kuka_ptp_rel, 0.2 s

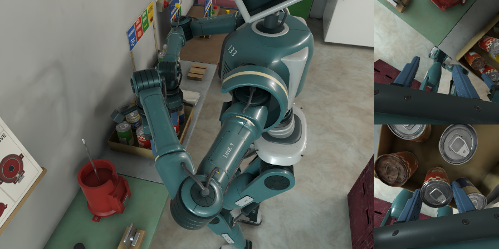R joints 76 8 -89 107 -104 93 -118, 327 48 900, 1 1 -100, 59 -80 0, 53. L joints 90 80 -69 136 -75 104 -99, 294 297 1045, 1 0 -100, 40 -92 0, 61. Torso joints 393. Base. Camera 50 829 1692, 19 -68 -71, -97 -24 -3

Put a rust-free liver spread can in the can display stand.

R: PTP_REL {A1 3.05, A2 -0.34, A3 3.72, A4 0.88, A5 4.13, A6 3.23, A7 4.47}
R: GRIP(41.9)
